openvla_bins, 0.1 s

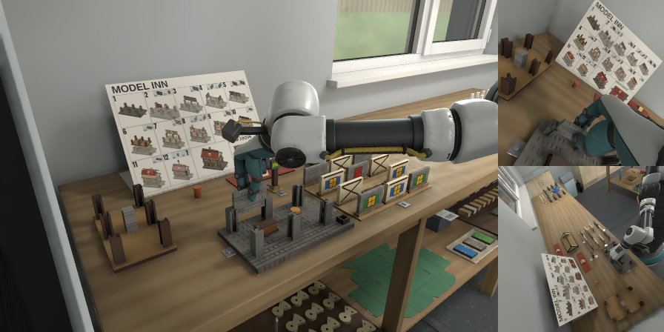R 0 53 673, -3 91 41, -51 -37 78, 4, tips 16 35 124, 24 54 126, 6 55 125, -10 42 56, -22 42 51. Base. Camera 400, -2 -92 -40

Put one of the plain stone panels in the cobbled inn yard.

128 133 130 128 128 128 0 128 128 128 128 128 128 128 128 128 128 128 128 128 128 128 128 128 128
